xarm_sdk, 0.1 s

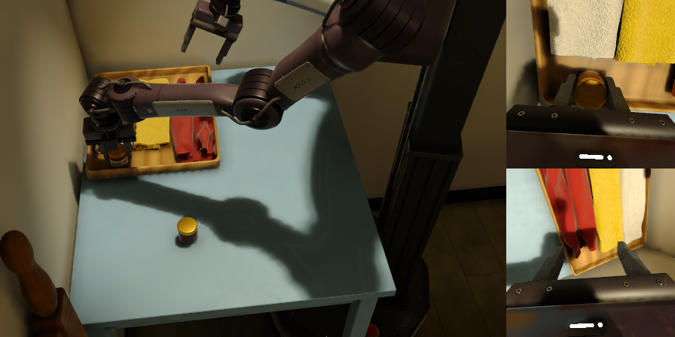R 445 -118 191, 41 12 -91, 89 15 42, 78. L 612 105 38, 4 -13 -99, -96 -27 0, 42. Base. Camera 145 962 1039, 11 -65 -75, -99 -16 0
right.set_servo_cartesian([445.3, -118.1, 191.1, 155.2, -2.4, 100.9])
right.set_gripper_position(606)
left.set_servo_cartesian([612.5, 104.6, 38.4, 180.0, -8.0, -74.1])
left.set_gripper_position(325)
base.move(0.0, 0.0, 0.0)

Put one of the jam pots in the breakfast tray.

right.set_servo_cartesian([445.1, -118.1, 191.1, 155.2, -2.3, 100.9])
left.set_servo_cartesian([612.8, 104.3, 35.3, 180.0, -8.0, -74.1])
left.set_gripper_position(306)
base.move(0.0, -0.1, 0.0)
